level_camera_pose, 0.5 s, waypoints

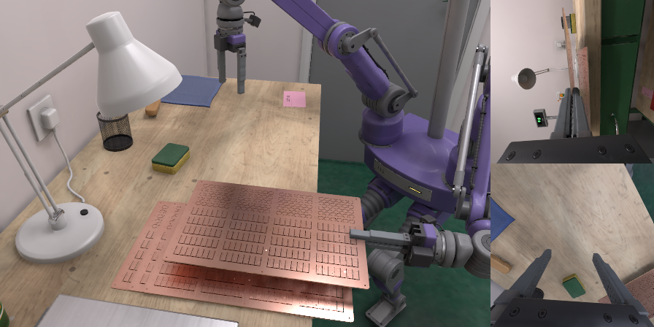R -36 423 1017, 0 100 0, 58 0 -82, 80. L 216 551 565, -98 -1 18, -1 100 0, 2. Camera 588, 0 56 83, 100 0 0
R491606504500600500558500418080 L554638391402499518499600500002

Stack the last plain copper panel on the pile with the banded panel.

L554644380401500517500600500026
